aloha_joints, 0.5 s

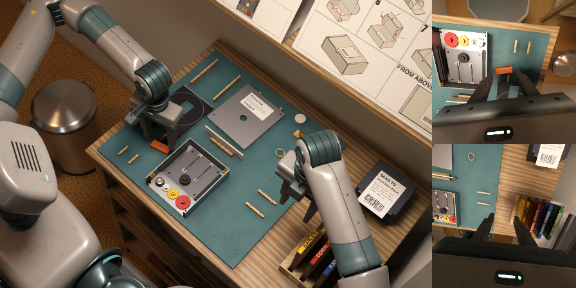R joints 104 60 -84 118 105 -103 59, 499 -331 185, 0 0 -100, 1 -100 0, 56. L joints 97 30 -94 124 -86 86 108, 467 84 63, 0 0 -100, -23 97 0, 65. Torso joints 564. Base. Camera -27 -510 1331, 40 32 -86, 67 -74 3
[1.690, 0.517, -1.640, 2.171, -1.495, 1.502, 1.882, 0.51, 1.821, 1.051, -1.461, 2.053, 1.837, -1.796, 1.031, 0.44, 0.564, 0.000, 0.000, 0.000]

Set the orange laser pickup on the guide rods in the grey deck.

[1.667, 0.518, -1.654, 2.174, -1.527, 1.492, 1.885, 0.51, 1.820, 1.051, -1.461, 2.053, 1.837, -1.796, 1.031, 0.44, 0.564, 0.000, 0.000, 0.000]
